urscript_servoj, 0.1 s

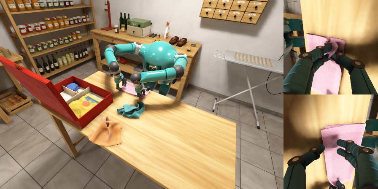R joints 125 47 -85 72 117 -100 -129, 535 -100 43, -34 -1 -94, -94 -3 34, 27, tips 0 -22 145, 12 21 146, -12 21 146. L joints 125 44 -88 70 -56 100 55, 510 79 29, -46 -2 -89, 89 4 -46, 0, tips 0 8 146, 12 -5 147, -12 -6 147. Torso joints 332. Base. Camera 1261 485 714, -68 -37 -63, -51 86 5
servoj([2.1895, 0.8274, -1.4790, 1.2551, 2.0462, -1.7535, -2.2562]) # right
rq_move(201) # right
set_thumb([0.000, -0.022, 0.145]) # right
set_index([0.012, 0.021, 0.146]) # right
set_middle([-0.012, 0.021, 0.146]) # right
servoj([2.1787, 0.7758, -1.5304, 1.2249, -0.9748, 1.7535, 0.9636]) # left
rq_move(255) # left
set_thumb([0.000, 0.008, 0.146]) # left
set_index([0.012, -0.005, 0.147]) # left
set_middle([-0.012, -0.006, 0.147]) # left
set_torso([0.332])
set_base([0.000, 0.000, 0.0000])

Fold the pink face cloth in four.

set_middle([-0.012, 0.022, 0.146]) # right
servoj([2.1812, 0.7811, -1.5299, 1.2346, -0.9803, 1.7459, 0.9667]) # left
set_thumb([0.000, -0.021, 0.128]) # left
set_index([0.012, 0.016, 0.135]) # left
set_middle([-0.012, 0.018, 0.134]) # left
set_base([0.000, 0.000, -0.0001])
